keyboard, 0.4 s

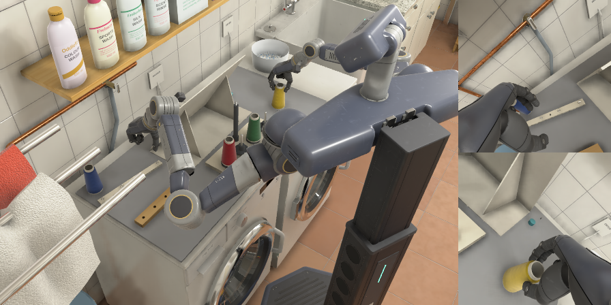R 210 1126 1537, 0 100 0, -90 0 44, 34, tips 15 23 124, 23 71 125, 6 71 125, -10 40 62, -21 39 56. L -263 1014 1083, 1 100 0, 83 -1 -56, 50, tips 15 -14 124, 24 -79 126, 6 -80 125, -10 -40 66, -22 -39 60. Base. Camera 1229, 0 70 72, 100 0 0

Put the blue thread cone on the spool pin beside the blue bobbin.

R> a6 r27 s11 x15 ring 0 0 -3 little -1 0 -3 L> a90 f31 s1 q20
